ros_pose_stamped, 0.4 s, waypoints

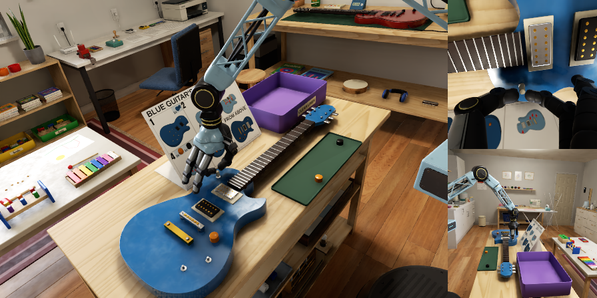R 668 431 72, 2 4 -100, -2 100 4, 10, tips 0 -18 158, 30 102 172, 0 15 160, -30 103 173. Camera -12 812 698, 70 -43 -57, -59 -80 -12
pose: {position: {x: 0.6677, y: 0.4309, z: 0.0721}, orientation: {x: -0.008, y: 1.000, z: 0.021, w: 0.010}}
gripper: {position: 0.0095}
thumb: {thumb_x: 0.0000, thumb_y: -0.0182, thumb_z: 0.1577}
index: {index_x: 0.0303, index_y: 0.1024, index_z: 0.1725}
middle: {middle_x: 0.0000, middle_y: 0.0147, middle_z: 0.1598}
ring: {ring_x: -0.0303, ring_y: 0.1031, ring_z: 0.1726}

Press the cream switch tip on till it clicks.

pose: {position: {x: 0.6675, y: 0.4305, z: 0.0738}, orientation: {x: -0.008, y: 0.999, z: 0.032, w: 0.003}}
gripper: {position: 0.0000}
thumb: {thumb_x: 0.0000, thumb_y: -0.0120, thumb_z: 0.1580}
index: {index_x: 0.0303, index_y: 0.1244, index_z: 0.1565}
middle: {middle_x: 0.0000, middle_y: 0.0097, middle_z: 0.1599}
ring: {ring_x: -0.0303, ring_y: 0.1251, ring_z: 0.1566}
